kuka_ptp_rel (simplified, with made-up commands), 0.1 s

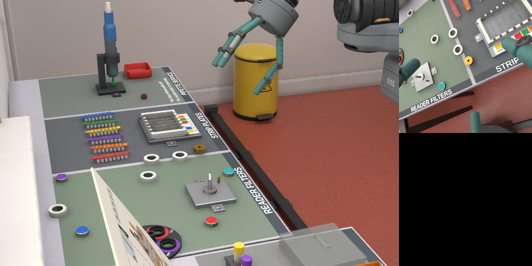R joints 23 67 29 134 48 55 7, 395 -294 165, 65 13 -75, 21 -98 1, 128. Torso joints 728. Camera 824 927 643, -25 -86 -43, -96 28 0

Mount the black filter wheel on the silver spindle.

PTP_REL {A1 0.45, A2 -0.41, A3 -0.06, A4 0.22, A5 0.10, A6 -0.04, A7 -0.17}
SET_torso({t1 -8.8})
